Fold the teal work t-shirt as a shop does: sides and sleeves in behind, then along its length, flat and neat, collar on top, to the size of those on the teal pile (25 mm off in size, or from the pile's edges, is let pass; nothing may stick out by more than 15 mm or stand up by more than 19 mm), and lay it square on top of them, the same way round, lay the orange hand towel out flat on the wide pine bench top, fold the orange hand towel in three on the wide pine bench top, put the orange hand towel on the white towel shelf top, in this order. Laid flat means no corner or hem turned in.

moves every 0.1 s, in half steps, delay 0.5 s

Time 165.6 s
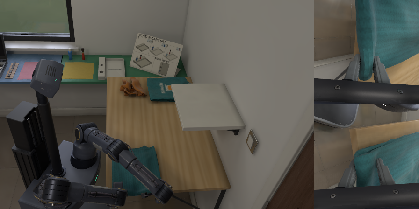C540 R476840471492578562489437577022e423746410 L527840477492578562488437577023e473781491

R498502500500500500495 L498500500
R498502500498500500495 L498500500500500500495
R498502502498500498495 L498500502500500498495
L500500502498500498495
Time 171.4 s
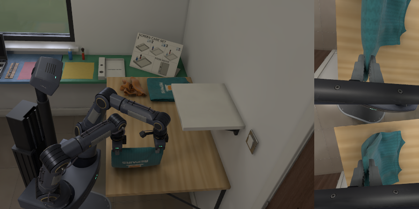C540 R472790496500600508487492599008e418731435 L523790502499600508486492599008e454733535

R500498500 L500498500 B499500500
R504498501 L504498501 B497499500
R511498502 L511498502 B495497500
R515498504 L514498502 B493496500
R519498503 L519498503 B490495500
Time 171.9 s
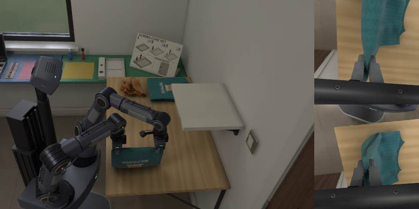C540 R472790496500600508487492599008e418730435 L523790502500600508485492599008e454733535

R523500504 L523498504 B488495500
R525498504 L525496504 B487494500
R527498504 L527498504 B487494500
R525498504 L525500504 B488494500
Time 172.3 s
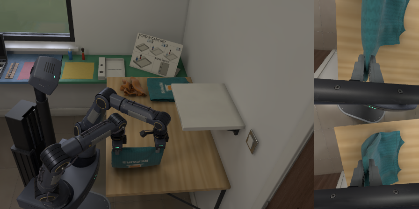C540 R472790496500600508487492599008e418731435 L523790502499600508486492599008e454734534

R523500504 L525500506 B488494500
R521500503 L523498504 B489495500
R517498503 L517498503 B490496500
R515498504 L512500502 B493497500
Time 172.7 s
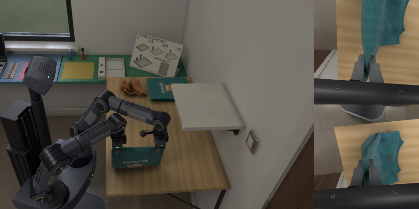C540 R472790496500600508487492599008e416732436 L523790502499600508485492599008e452737531

R508500501 L508498501 B495498500
R504500499
R500498500
hold
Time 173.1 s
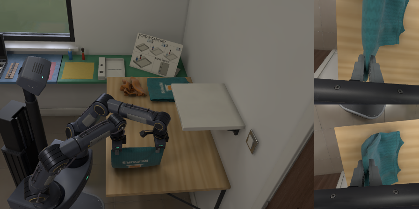C540 R472790496500600508487492599008e415733437 L523790503499600508485492599008e452739528

hold
hold
hold
R498496500 L498496500
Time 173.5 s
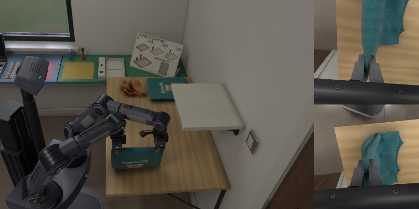C540 R472790496500600508487492599008e415734438 L523790502500600508486492599008e451740528

R498490500e502492500 L498490500e502494500
R498480500e502480500 L498480500e502482500
R498470500e502470500 L498470500e502470498
R498460500e502462500 L498458500e502464498
R498452498e500460502 L498450498e504462499
R498446498e500460502 L498446500e504462499
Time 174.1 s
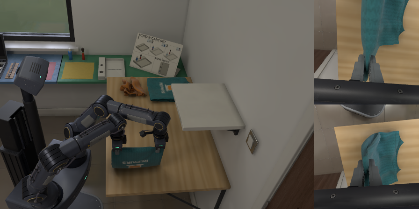C540 R472789496500600508487492599008e415733438 L523789503500600508486492599008e451740528

R498452500e502460502 L498452500e504462497
R498458500e502460502 L498458500e502460500
R498460500e502460500 L498460500e502460500
R496458501e500460500 L498458500e502462500
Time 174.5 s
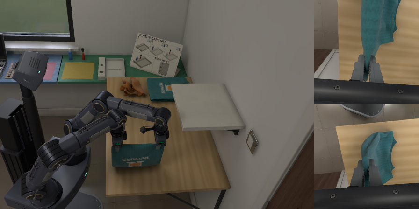C540 R472781496500600508487492599008e415725438 L523780502500600508486492599008e452732528

R496460501e500460500 L498458498e502462500
R498458500e502460500 L496458501e502460500
R498456498e502460500 L496456501e502460498
R498458498e502460500 L498458500e502462498
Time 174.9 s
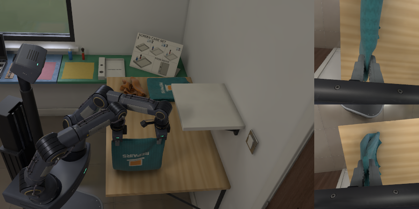C540 R472771496500600508487492599008e415716438 L523771503499600508485492599008e452723528

R498460500e502460500 L498460498e504462499
R498458500e502460502 L498458500e504462499
R498458500e502460502 L498458500e502462500
R498460500e502460500 L498458500e502460500
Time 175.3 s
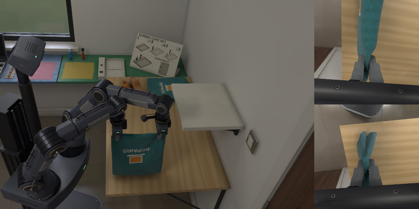C540 R472762496500600508487492599008e415707438 L523761503499600508485492599008e451714528

R496458501e502460500 L496458501e502460498
R496458501e500460500 L498458500e502462498
R498456500e500460500 L498456498e504462499
R498458498e502460500 L498458500e504462499
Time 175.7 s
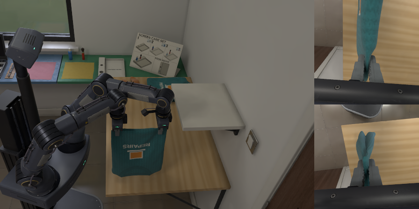C540 R472753496500600508487492599008e415698438 L523753502500600508485492599008e452705528

R498464498e502460500 L496464501e502460500
R498474500e502464500 L496474501e500462500
R496486501e502480500 L498486500e502478500
hold
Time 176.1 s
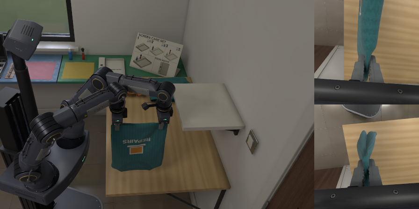C540 R472744496500600508487492599008e415689438 L523744502500600508486492599008e452696528

hold
L496496499
hold
hold
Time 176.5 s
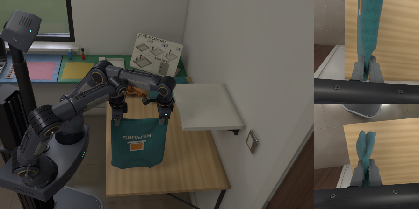C540 R472739496500600508487492599008e415682438 L523738503500600508486492599008e451688528

hold
hold
R498498500
hold
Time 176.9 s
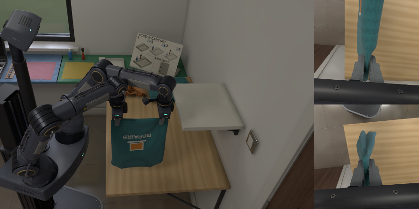C540 R472739496500600508487492599008e415682438 L523738502500600508485492599008e451688528

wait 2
R499498482498500500500 L501498482498500500500
R502500463496500499500 L504500463496500499500
R504502451496500499500 L505502453496500499500
R504504451494500499500 L503502453494502499500
R504506451492500499500 L505506453494502499500
R505508453 L505510453494500499500
R504510451494500501500 L504510451492500499500
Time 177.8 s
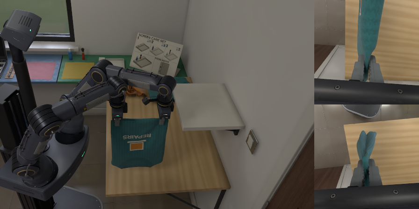C540 R472738494500600507487493599008e414682436 L524738500499600507485493599008e453690526

R504512451492500499500 L506512450492500499500
R504514451492500499500 L506516450492500499500
R504516451492500499500 L504516451492502499500
R504518451492500499500 L505518453491502497500
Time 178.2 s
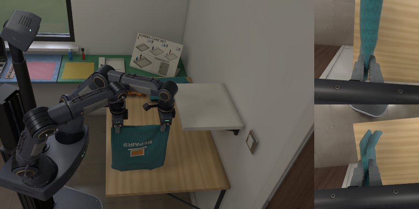C540 R474740483500600503487497599008e411682433 L525740489500600503486497599008e456694521

R505520453492500499500 L505520453491500497500
R503524455494502499500 L503524453494500499500
R503528455494500499500 L503528455494500499500
R505534453494500499500 L505536455494500499500
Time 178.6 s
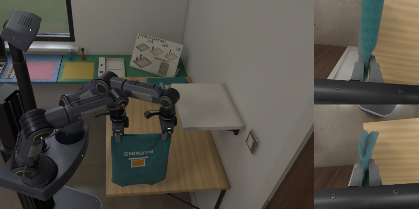C540 R475743472500600498487502599008e409681430 L527743478500600497486503599008e459699516

R505540455494500499500 L505542455494500499500
R503548459494500499500 L503548459494500499500
R502554465494500499500 L502550465494500499500
R500554478496500499500 L500552478494500499500
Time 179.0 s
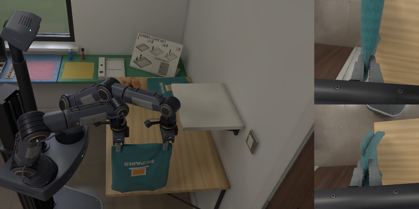C540 R477749461501600493487507599008e408682427 L528749467501600493487507599008e462704512

R498556488496500499500 L498558490
R497566496 L497566496
R498572500 L498572500
R498570502 L498572502
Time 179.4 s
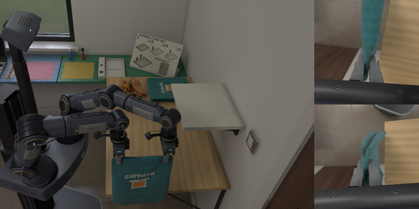C540 R478759451501599488487512599008e408683425 L530759458501599489487511598008e464710507

R498560502 L499560504
R497540507 L497540507498500498500
R496518515 L496518513
R495508529498500498500 L492506528
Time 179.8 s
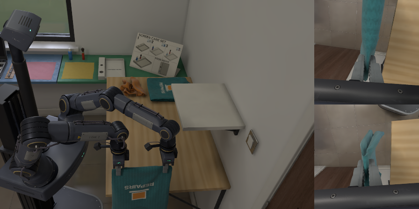C540 R478773449501599486487514598008e413685425 L530773455501599487487513598008e464711507

R493504542e518506513 L493502544498500500500
R491502554498500500500 L491502556496500501500
R492500562498500500500 L490502562
R490500564 L490500564498500498500
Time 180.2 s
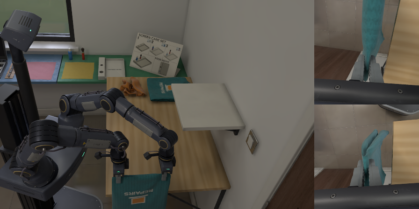C540 R478785449502599486487514598008e417687425 L530785456502599486487514598008e464710507

R490502562498500498500 L490500562e491474532
R491504558 L489502558498500500500e492478528
R492504550498500500500 L492502550
R493506542 L493504544
